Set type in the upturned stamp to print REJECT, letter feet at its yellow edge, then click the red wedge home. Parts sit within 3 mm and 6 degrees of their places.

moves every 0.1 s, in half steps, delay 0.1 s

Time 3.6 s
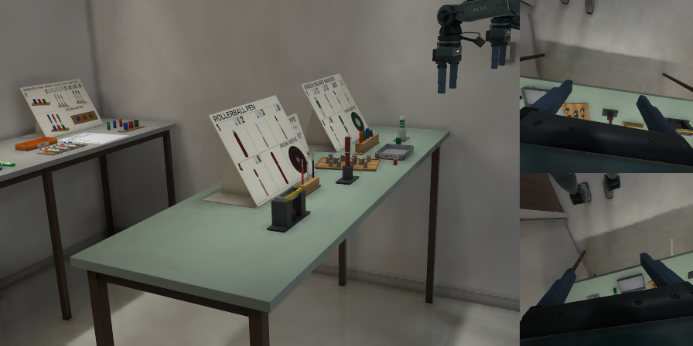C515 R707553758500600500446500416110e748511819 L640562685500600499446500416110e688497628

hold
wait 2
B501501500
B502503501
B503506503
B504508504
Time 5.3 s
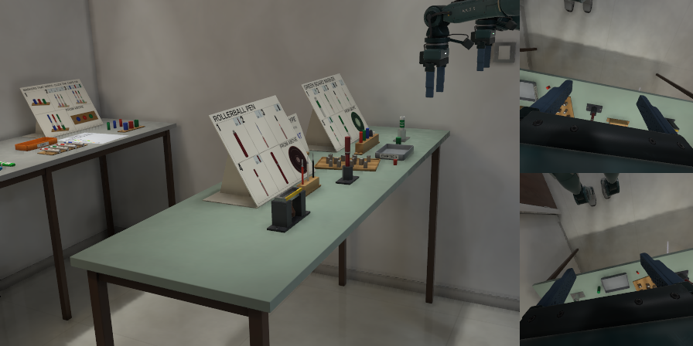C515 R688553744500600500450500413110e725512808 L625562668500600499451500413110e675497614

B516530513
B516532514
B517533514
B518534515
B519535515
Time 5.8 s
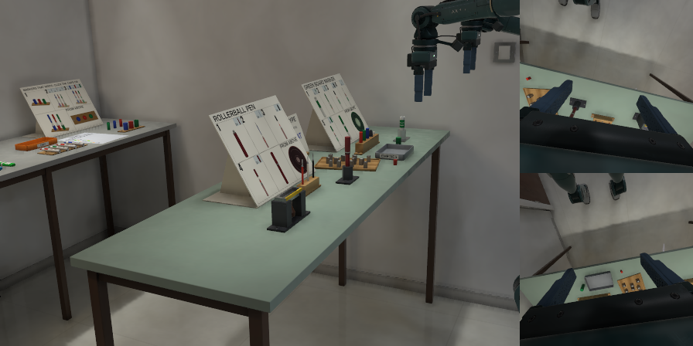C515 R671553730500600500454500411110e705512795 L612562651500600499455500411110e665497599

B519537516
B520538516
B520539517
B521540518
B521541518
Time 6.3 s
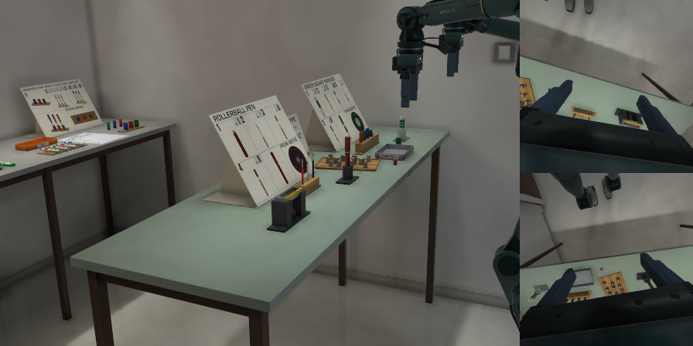C515 R653553714500600500459500409110e681512780 L598562633500600500460500408110e653497582

B522541518
B522541518
B522542518
B522542518
B522542518
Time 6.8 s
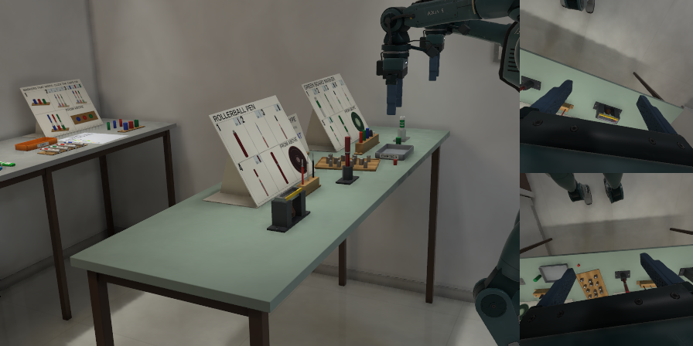C515 R630553691500600500466500406110e656512760 L581562606500600500467500406110e640497561

B522542518
B521542518
B521542518
B521542518
B522541518
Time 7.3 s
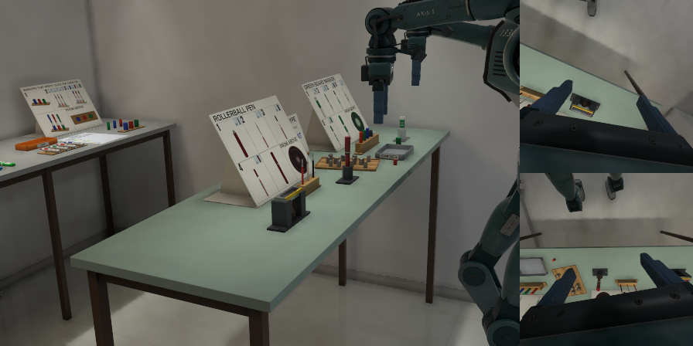C515 R610553668500600500472500404110e632512739 L567562580500600500473500404110e630497539

B521540517
B521539517
B520538517
B519537516
B519536515
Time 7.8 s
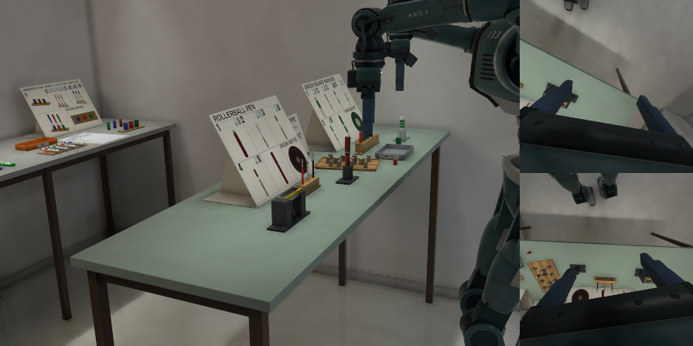C515 R593553645500600500478500402110e610512717 L556562554500600500479500402110e621497517

B518535515
B518534515
B517532514
B516530513
B515529513
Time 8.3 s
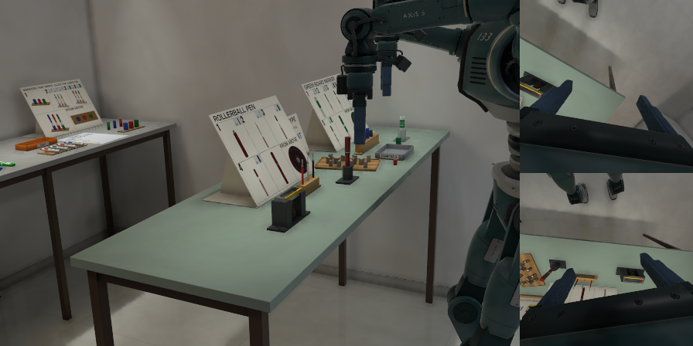C515 R579553624500600500484500401110e592512697 L547562531500600500485500401110e614497498

B514527512
B513525511
B512523510
B512522509
B511520508
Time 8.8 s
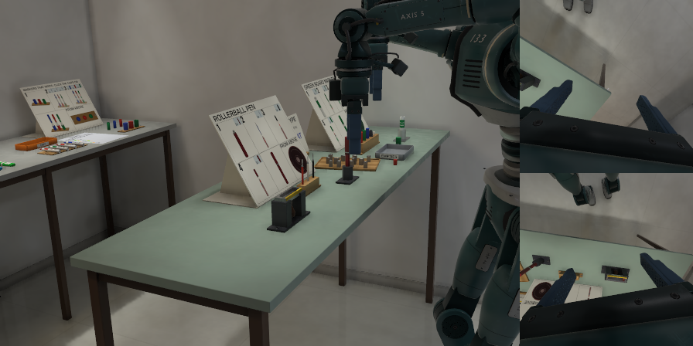C515 R570553608500600500488500401110e580512681 L542562514500600500489500401110e610497483

B509518508
B508515507
B507513506
B506510504
B505508503
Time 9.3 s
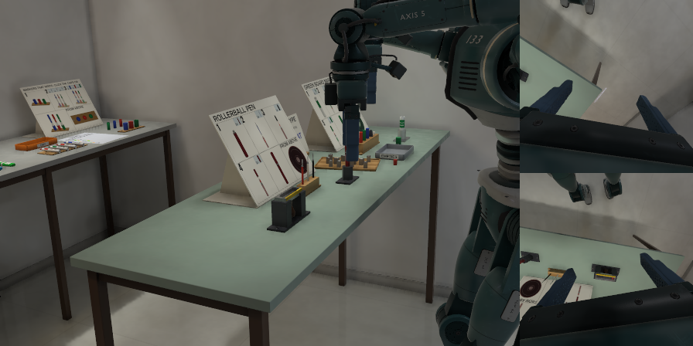C515 R564553597500600500491500400110e572512671 L538562502500600500491500400110e607497474

B503506503
B502504502
hold
hold
hold
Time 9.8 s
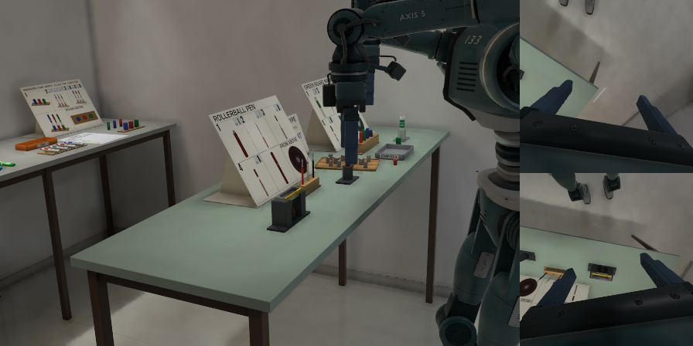C515 R562553594500600500491500400110e569512667 L537562498500600500492500400110e606497471

hold
hold
hold
hold
R500500508
R498502520
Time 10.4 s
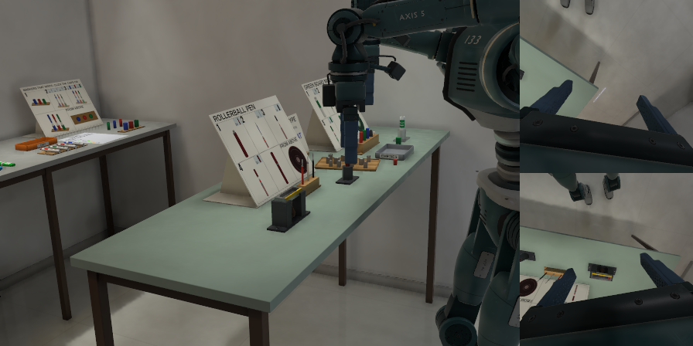C515 R562553594500600500491500400110e569512667 L537562499500600500492500400110e606497471

R495506540
R491510560500502500500
R488514584500504500500
R487518602500504500500
R488520615500504500500
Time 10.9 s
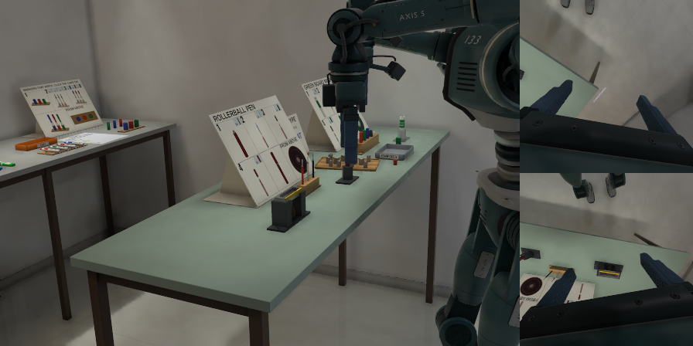C515 R561554604500600500491500400110e572515679 L537562499500600500492500400110e606497471

R490522622500506500500
R493524625502506501500e571524600
R499526627502506501500e580522592
R508528625502506501500e590520586
R512530624500506500500
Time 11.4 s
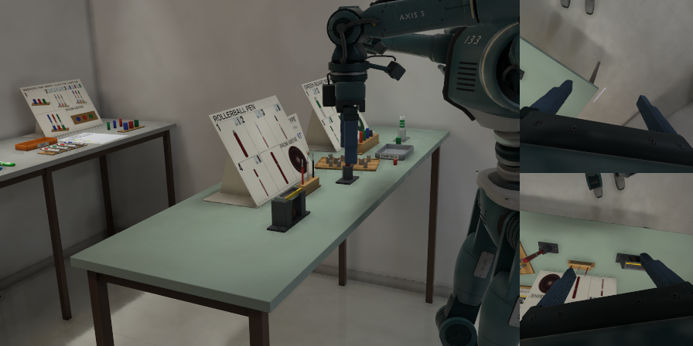C515 R558560635500600500486500401110e589522705 L537562499500600500492500400110e606497471

R517530623501506498500
R520530624
R525530624502504501500
R527530622502506501500
R530532621502506501500
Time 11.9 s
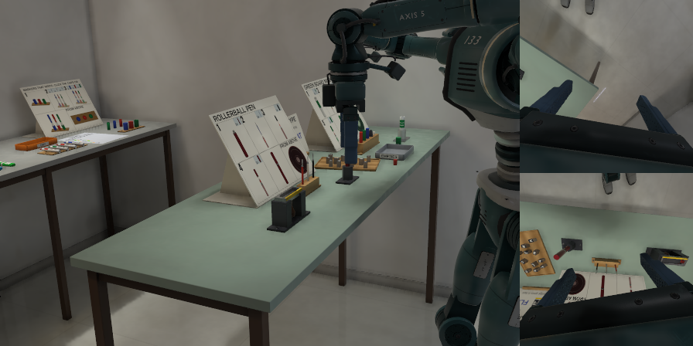C515 R562569671500600499481499402110e616528723 L537562499500600500492500400110e606497471

R530532621500506500500
R532532620500506500500
R534530620502506501500
R537530619502506499500
R537530617
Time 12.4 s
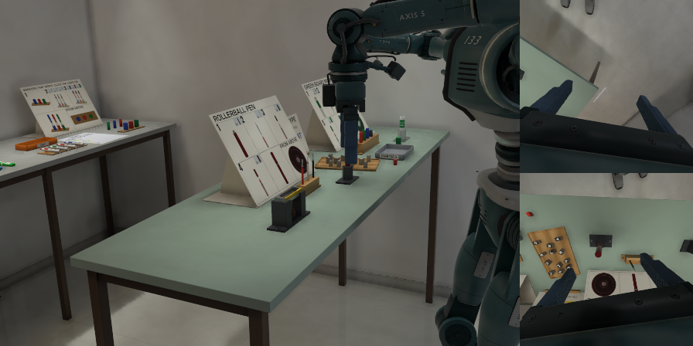C515 R570577703500600500476499403110e641530728 L537562499500600500492500400110e606497471

R538530613500504500500
R538528607500506500500
R534524593
R527520574502504501500e521502498
R518514553e513504499
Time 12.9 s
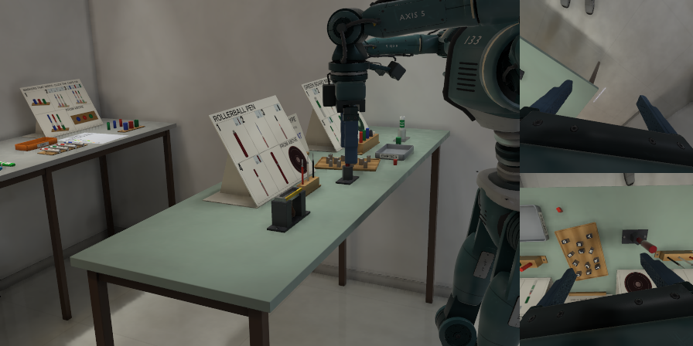C515 R579584730500600499472500404110e655528727 L537562499500600500492500400110e606497471

R512508537e506502500
R507506521e504498499
R505506512e502502501
hold
hold
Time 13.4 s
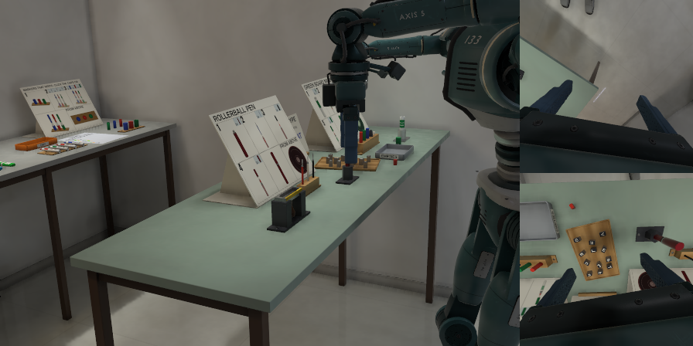C515 R583587741500600500471500404110e657529726 L537562499500600500492500400110e606497471

hold
R500504500500504500460
R501508502500510500460
R501510504500520500460
R503512505500532500460
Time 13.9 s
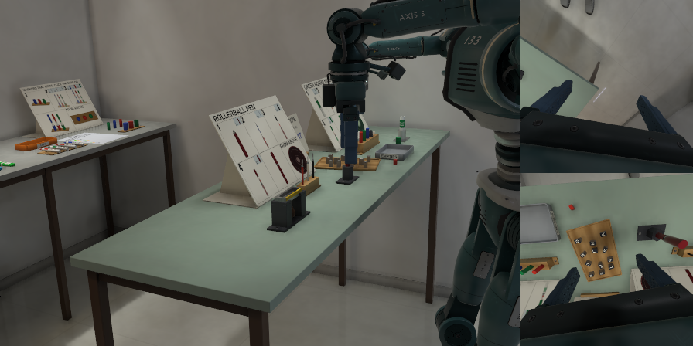C515 R583588742500600500466500406092e657529726 L537562499500600500492500400110e606497471

R503514505500544500460
R505516505500552500460
R505518505500558500460
R504520507499562502466
R504522507499566502500
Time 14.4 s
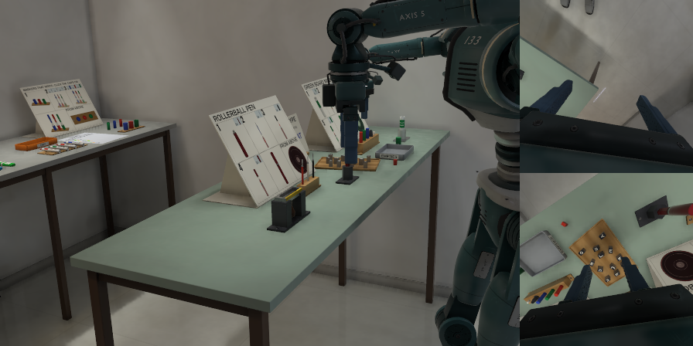C515 R584593743500600500429500430047e657529726 L537562499500600500492500400110e606497471

R504522507498566499500
R504520507498566499500
R504520507500564500500
R504520507500564500500
R504520507500566500500
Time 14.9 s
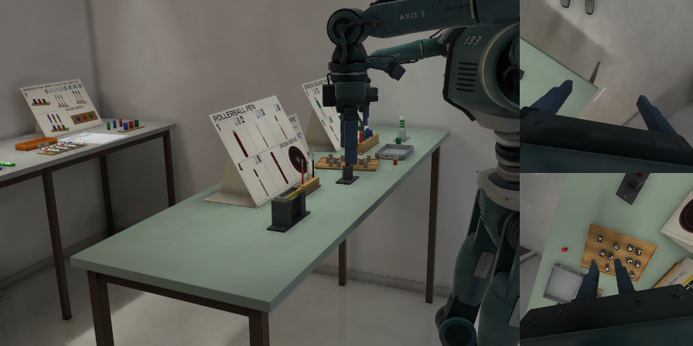C515 R586598745500600500402500482027e657528726 L537562499500600500492500400110e606497471

R505522505500566500500
R505522505500564500500e499506502
R504520507500564500500e499506502
R502518507500566500500e497504503
R502520507500566500500e498502501
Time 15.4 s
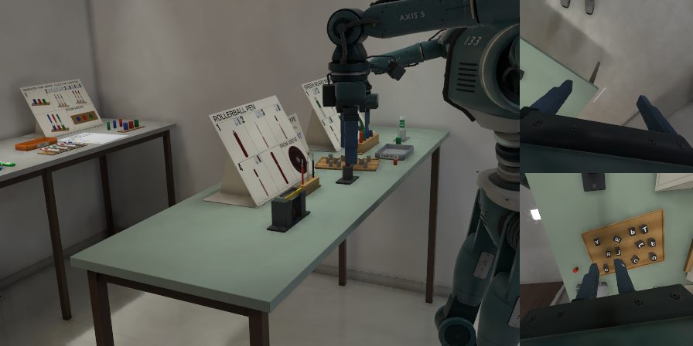C515 R587604747500600500409500540027e656529726 L537562499500600500492500400110e606497471

R504522507500566500500
R504522507500564500500
R504520507500564500500
R504520507499566502500
R506520508500566500500
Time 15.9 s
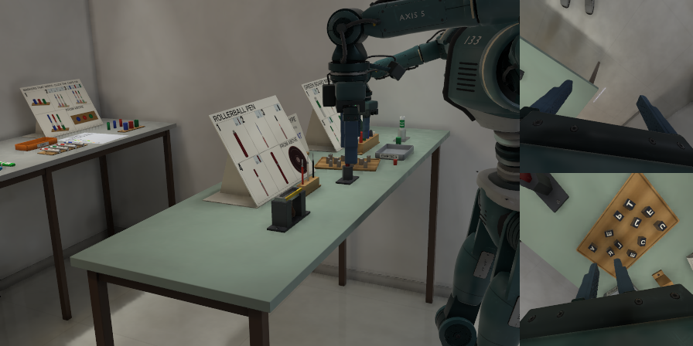C515 R588609749500600500447500585027e655529727 L537562499500600500492500400110e606497471

R504520507500566500500
R503520505500564500500
R503522505500564500500
R503522505500564500500
R503522503500564500500
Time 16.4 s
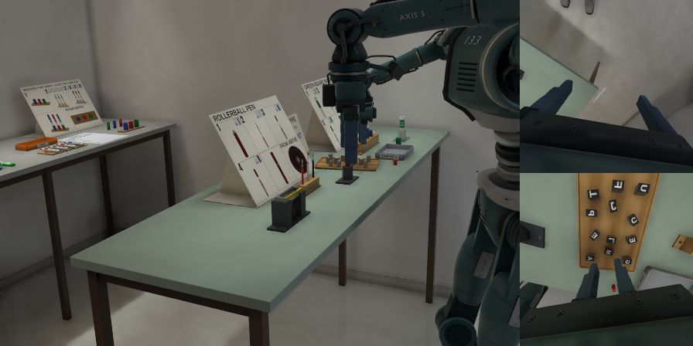C515 R589615751500600500504500600027e654529727 L537562499500600500492500400110e606497471

R501520502500562500500
R501518502500552500500
R501516502500542500500
R500516500500528500500
R500516500500518500500
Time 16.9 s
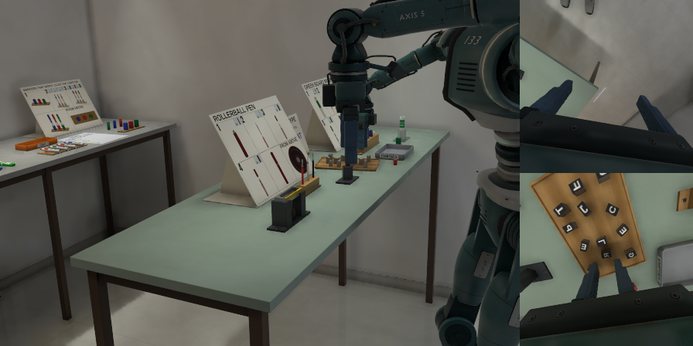C515 R589620751500600500549500587027e652530727 L537562499500600500492500400110e606497471

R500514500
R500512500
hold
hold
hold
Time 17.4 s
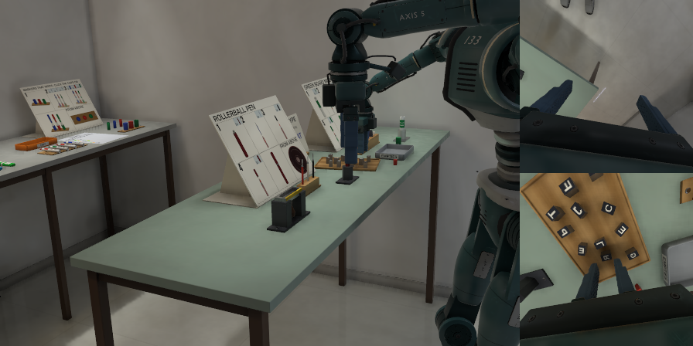C515 R589623751500600500553500585027e650531727 L537562499500600500492500400110e606497471

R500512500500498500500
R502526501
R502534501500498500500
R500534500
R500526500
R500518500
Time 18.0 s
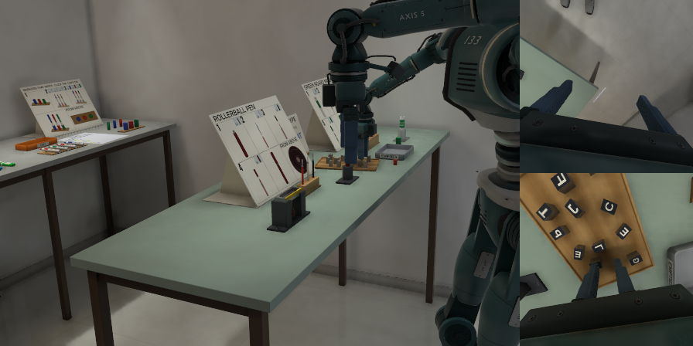C515 R589628751500600500552500585027e647532727 L537562499500600500492500400110e606497471

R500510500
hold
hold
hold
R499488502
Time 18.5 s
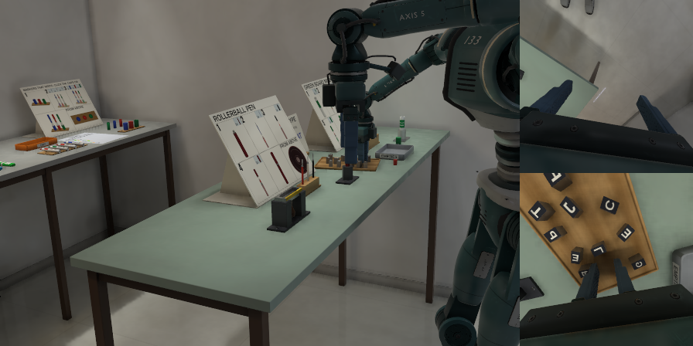C515 R589631751500600500552500585027e646533728 L537562499500600500492500400110e606497471

R499478502
R499474502
R502476501
R500482500
R500488500
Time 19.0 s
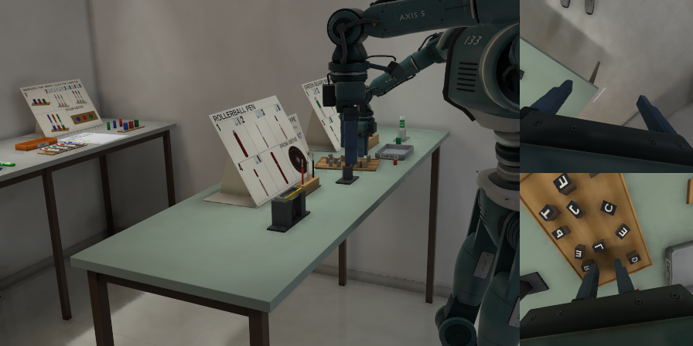C515 R589626752500600500552500585027e648531727 L537562499500600500492500400110e606497471

R500494500
hold
hold
R500498500500494500500
R500498500500488500500
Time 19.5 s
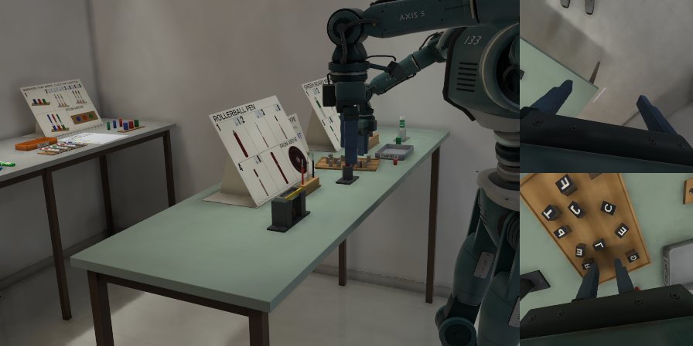C515 R590625752500600500552500585027e649531727 L537562499500600500492500400110e606497471

R501496498500478500500
R499496498500470500500
R499494498500458500500
R497494497500448500500
R497494495500440500500
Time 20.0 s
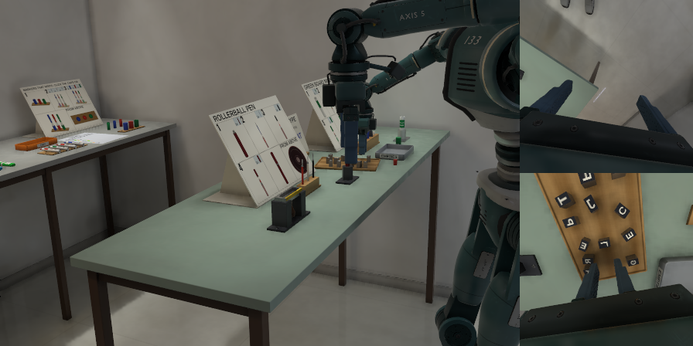C515 R589623751500600500527500596027e650531727 L537562499500600500492500400110e606497471

R498494493500436500500
R498494493500434500500
R495494495500434500500
R496494493500434500500
R496496493500434500500
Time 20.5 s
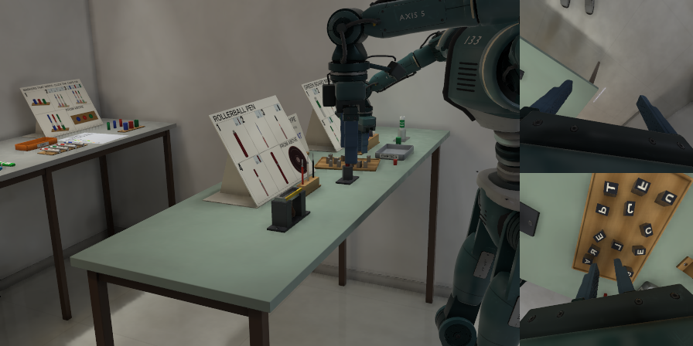C515 R588622750500600500469500595027e650530727 L537562499500600500492500400110e606497471

R498496493500434500500
R497494495500434500500
R497494495500434500500
R498496493500434500500
R496496493500434500500
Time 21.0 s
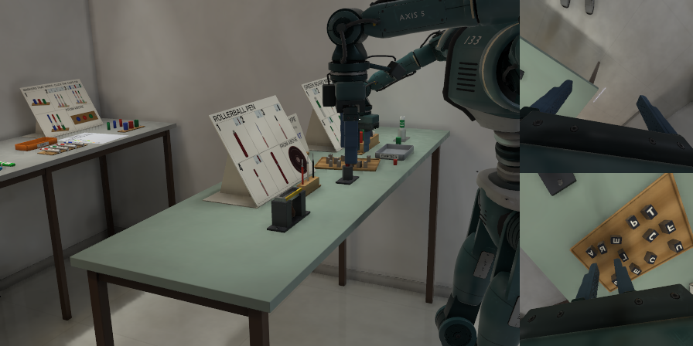C515 R588621748500600500420500561027e650530727 L537562499500600500492500400110e606497471

R496494493500434500500
R496494493500434500500
R496494493500434500500
R496496493499436502500
R496498493499436502500
